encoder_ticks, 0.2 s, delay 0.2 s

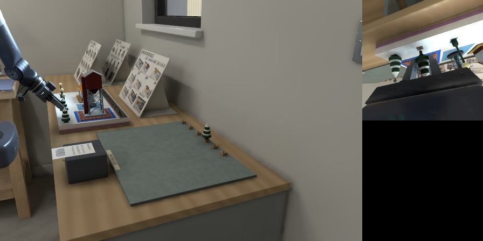R joints -53 25 131 -97 31 143, 348 188 79, 65 0 -76, 0 100 0, 32. Torso joints 512. Base. Camera 303 -1121 452, 39 86 -33, 91 -40 1
1450,2336,3540,949,2403,3674,32,512,0,0,2048

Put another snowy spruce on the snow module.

1451,2356,3542,914,2401,3714,26,512,0,0,2048
